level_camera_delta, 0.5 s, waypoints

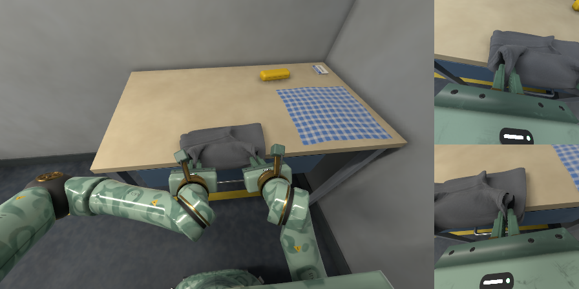R 118 431 277, -7 54 84, 98 -12 16, 7. L -66 427 262, -9 54 84, 100 4 9, 10. Base. Head -6 52. Camera 1267, 0 79 62, 100 0 0

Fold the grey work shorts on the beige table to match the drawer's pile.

R500494504473503500498 L500493503474500495496 B500500500
